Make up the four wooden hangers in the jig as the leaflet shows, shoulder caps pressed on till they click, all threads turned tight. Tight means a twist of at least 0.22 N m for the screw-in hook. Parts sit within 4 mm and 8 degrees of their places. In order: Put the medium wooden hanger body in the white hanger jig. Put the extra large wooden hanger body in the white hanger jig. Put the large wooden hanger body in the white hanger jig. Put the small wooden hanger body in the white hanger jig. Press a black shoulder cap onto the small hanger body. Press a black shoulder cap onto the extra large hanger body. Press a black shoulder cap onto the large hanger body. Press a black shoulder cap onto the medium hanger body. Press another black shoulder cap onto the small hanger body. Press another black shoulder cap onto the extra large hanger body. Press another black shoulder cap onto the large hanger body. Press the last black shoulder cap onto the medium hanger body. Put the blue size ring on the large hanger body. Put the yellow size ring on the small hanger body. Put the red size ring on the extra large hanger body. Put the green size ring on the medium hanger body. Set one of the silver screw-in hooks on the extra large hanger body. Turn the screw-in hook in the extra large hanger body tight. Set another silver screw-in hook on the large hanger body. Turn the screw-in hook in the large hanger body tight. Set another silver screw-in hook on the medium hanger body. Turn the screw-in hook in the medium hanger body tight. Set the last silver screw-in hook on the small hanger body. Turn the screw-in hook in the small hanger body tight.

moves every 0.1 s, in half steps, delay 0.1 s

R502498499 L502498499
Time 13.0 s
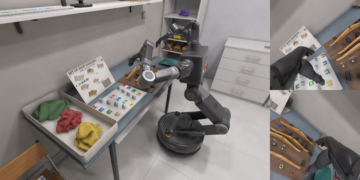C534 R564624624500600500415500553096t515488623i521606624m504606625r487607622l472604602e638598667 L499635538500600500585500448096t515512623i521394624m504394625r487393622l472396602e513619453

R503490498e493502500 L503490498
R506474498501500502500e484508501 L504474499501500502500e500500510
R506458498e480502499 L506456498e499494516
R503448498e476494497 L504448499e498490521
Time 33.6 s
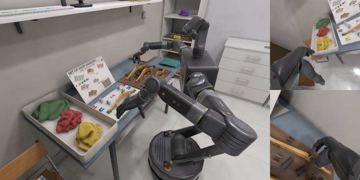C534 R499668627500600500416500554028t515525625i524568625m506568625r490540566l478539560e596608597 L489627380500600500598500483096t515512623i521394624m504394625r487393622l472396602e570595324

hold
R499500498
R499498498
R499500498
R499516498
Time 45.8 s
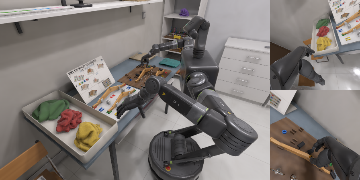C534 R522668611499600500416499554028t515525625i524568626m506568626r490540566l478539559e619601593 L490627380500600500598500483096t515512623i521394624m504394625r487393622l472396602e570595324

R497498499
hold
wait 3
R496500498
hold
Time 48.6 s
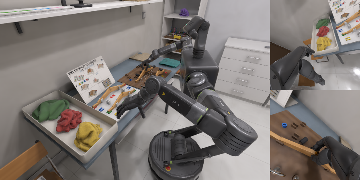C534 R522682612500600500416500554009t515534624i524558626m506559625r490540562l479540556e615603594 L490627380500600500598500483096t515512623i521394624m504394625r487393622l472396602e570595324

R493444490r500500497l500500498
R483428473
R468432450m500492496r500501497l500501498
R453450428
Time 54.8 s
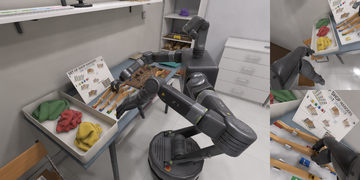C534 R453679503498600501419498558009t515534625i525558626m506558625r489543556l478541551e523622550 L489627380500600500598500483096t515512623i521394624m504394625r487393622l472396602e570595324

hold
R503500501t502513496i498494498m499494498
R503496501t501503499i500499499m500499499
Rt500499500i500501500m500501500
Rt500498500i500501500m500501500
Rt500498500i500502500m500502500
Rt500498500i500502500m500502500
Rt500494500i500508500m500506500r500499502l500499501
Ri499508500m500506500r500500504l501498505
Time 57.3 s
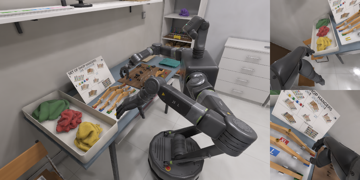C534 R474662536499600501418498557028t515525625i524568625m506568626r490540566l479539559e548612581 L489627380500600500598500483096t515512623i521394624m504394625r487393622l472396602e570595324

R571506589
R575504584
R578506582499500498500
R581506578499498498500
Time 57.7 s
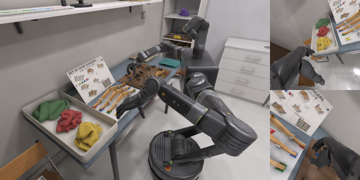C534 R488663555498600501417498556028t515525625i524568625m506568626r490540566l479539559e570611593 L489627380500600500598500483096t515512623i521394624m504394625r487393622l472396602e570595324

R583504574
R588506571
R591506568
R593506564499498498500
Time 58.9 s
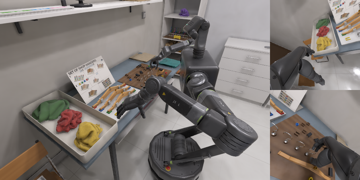C534 R549667594500600500416500554028t515525625i524568625m506568626r490540566l479539559e645592579 L490627380500600500598500483096t515512623i521394624m504394625r487393622l472396602e570595324

R545502523
R524502513
R508500504
R501500502
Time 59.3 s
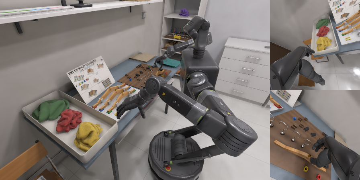C534 R557668598500600500416499554028t515525625i524568625m506568626r490540566l479539559e649589575 L490627380500600500598500483096t515512623i521394624m504394625r487393622l472396602e570595324

hold
hold
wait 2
R494500499
R493502497
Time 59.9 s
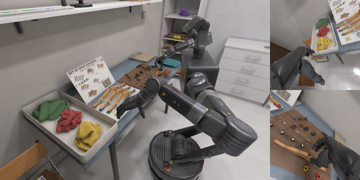C534 R557668599500600500416500554028t515525625i524568625m506568626r490540566l479539559e649588575 L490627380500600500598500483096t515512623i521394624m504394625r487393622l472396602e570595324

hold
hold
hold
R499522498
R499546498
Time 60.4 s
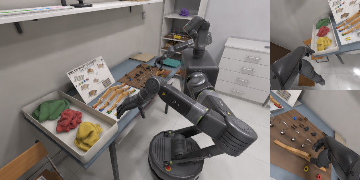C534 R557668598500600500416500554028t515525625i524568625m506568626r490540566l479539559e649589575 L490627380500600500598500483096t515512623i521394624m504394625r487393622l472396602e570595324

R497558499e493530515
R498554501t500504500i500497500m500496500e494532512
R498538501t500506500i500495500m500494500e496524508
R499520498t500506500i500495500m500494500
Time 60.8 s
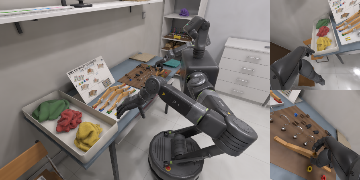C534 R557679598500600500416500554027t515526625i524568625m506567626r490540566l479539559e647594578 L490627380500600500598500483096t515512623i521394624m504394625r487393622l472396602e570595324

R499506498t500505500i500494500m500494500
Rt500505500i500494500m500494500
R498500501t500505500i500494500m500494500
Rt500501499i500494499m500499499
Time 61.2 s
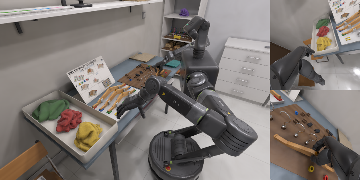C534 R557682598500600500416500554013t515533625i524560626m506560626r490540566l479539559e646596578 L490627380500600500598500483096t515512623i521394624m504394625r487393622l472396602e570595324

Rt501506498i499498499m500497498
Rt501514496i499496498m500494497r500500498l500501498
Rt502520493i498493497m500491496r500500497l501500497
Rt502520493i498491497m499490496l501500497
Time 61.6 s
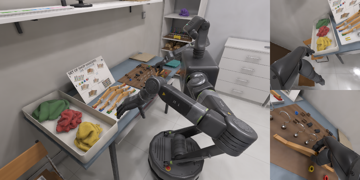C534 R557682598500600500416500554010t515533625i524559625m506559626r490540566l479539559e646596578 L490627380500600500598500483096t515512623i521394624m504394625r487393622l472396602e570595324

Rr500500497l501501497
R497486499r500500497l501500498
R497466499l500500498
R494438499m500490495r500500497l500500498
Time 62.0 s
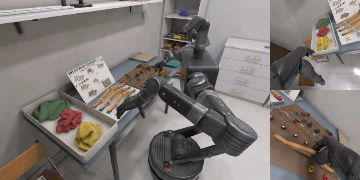C534 R557681598500600500416500554009t515535624i524559626m506558626r490540562l479540555e646596578 L490627380500600500598500483096t515512623i521394624m504394625r487393622l472396602e570595324

R491414497
R476404490r500501497l500501498e506470488
R455406480e493490505
R432420472
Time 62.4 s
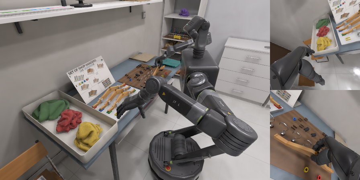C534 R555665597500600500416500554009t515535624i523559625m507558626r490540559l479540553e648589575 L490627380500600500598500483096t515512623i521394624m504394625r487393622l472396602e570595324

R413440465r500501499l500501499
R405460461
R399472456
R399484453t501519493r500501499l500501499
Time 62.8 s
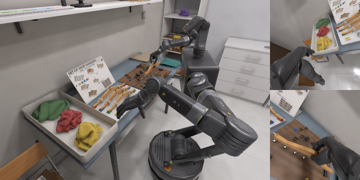C534 R539652590500600500416500553009t515535624i524559625m507558626r490541557l478541552e637592584 L489627380500600500598500483096t515512623i521394624m504394625r487393622l472396602e570595324

R399492448
R403496443500502500500
R405498439
R407498433
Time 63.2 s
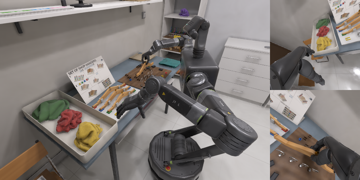C534 R518650580500600500416500554009t515535624i524559625m507558626r490542556l478542551e613601595 L490627380500600500598500483096t515512623i521394624m504394625r487393622l472396602e570595324

R413498427
R420498419e373532493
R428498416e382526484
R435498409
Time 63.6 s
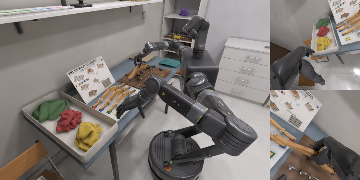C534 R500650565501600500416501554009t515535624i524559625m507558626r490542556l478542551e586610596 L489627380500600500598500483096t515512623i521394624m504394625r487393622l472396602e570595324

R445500402
R454498398
R462498395
R470498394498502501500e403510443
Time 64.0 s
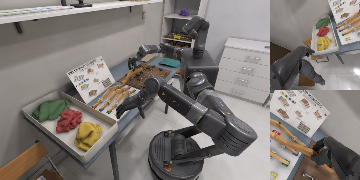C534 R487650542500600500416500554009t515535624i524559625m507558626r490542556l478542551e556616586 L489627380500600500598500483096t515512623i521394624m504394625r487393622l472396602e570595324

R478498391e408506437
R484498392e415502433
R490500390e418484430
R494504390e424460429
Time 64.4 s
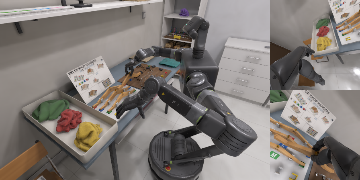C534 R482650522500600500417500555009t515535624i524559625m507558626r490542556l478542551e542617576 L489627380500600500598500483096t515512623i521394624m504394625r487393622l472396602e570595324

R497510390e429446425
R499520393e437446420
R501534400e445456417
R502544416e457484423
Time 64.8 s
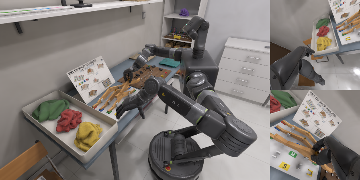C534 R481653498500600500417500555009t515535624i524559625m507558626r490542556l478542551e527608560 L489627380500600500598500483096t515512623i521394624m504394625r487393622l472396602e570595324

R505558441e471518444
R503558466e485534464
R501548487e494528480
R501530497
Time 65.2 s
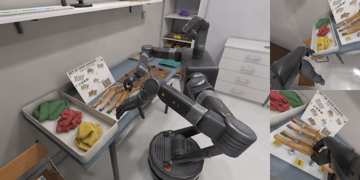C534 R482664484500600500417500555009t515535624i524559625m507558626r490542556l478542551e520609548 L489627380500600500598500483096t515512623i521394624m504394625r487393622l472396602e570595324

R501512502
hold
hold
hold
